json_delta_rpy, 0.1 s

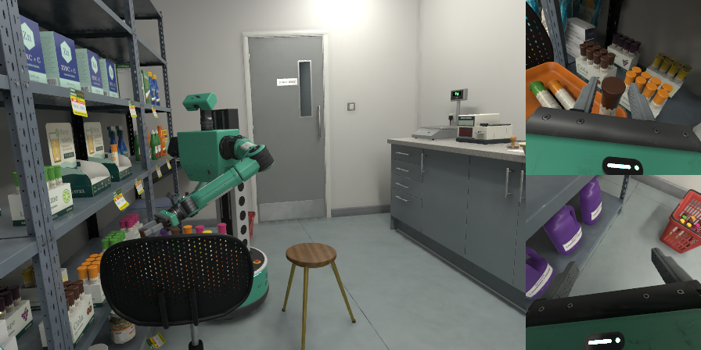R -67 -345 533, -43 -70 -56, -90 32 29, 110. L 762 298 760, 94 -24 -26, -25 -97 -1, 46. Base. Camera 1530 1391 1170, -81 -56 -17, -56 83 -5

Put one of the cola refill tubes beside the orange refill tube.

{}
